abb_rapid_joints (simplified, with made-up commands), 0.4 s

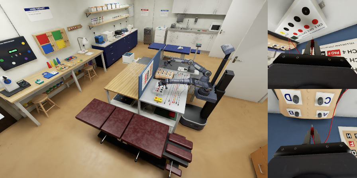R joints -8 66 0 24 -22 52 -1, 822 -155 214, 64 5 -77, -15 99 -5, 11. L joints 25 56 13 29 6 70 -69, 720 395 184, 49 -41 -77, 67 74 3, 11. Torso joints 522. Base. Camera 474 1802 1270, 34 -69 -64, -90 -43 -2
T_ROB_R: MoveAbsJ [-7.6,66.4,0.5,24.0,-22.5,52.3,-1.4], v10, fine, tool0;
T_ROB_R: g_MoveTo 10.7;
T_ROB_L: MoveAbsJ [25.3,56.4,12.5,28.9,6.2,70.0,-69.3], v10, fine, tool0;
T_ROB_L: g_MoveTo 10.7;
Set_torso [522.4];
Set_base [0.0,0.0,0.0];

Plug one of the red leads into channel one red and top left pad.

T_ROB_R: MoveAbsJ [-9.2,78.3,-0.7,12.5,-22.4,48.3,4.9], v200, fine, tool0;
T_ROB_R: g_MoveTo 0.1;
T_ROB_L: MoveAbsJ [28.9,61.4,15.3,30.9,9.6,62.7,-72.5], v200, fine, tool0;
T_ROB_L: g_MoveTo 0.1;
Set_base [-0.1,0.0,0.0];
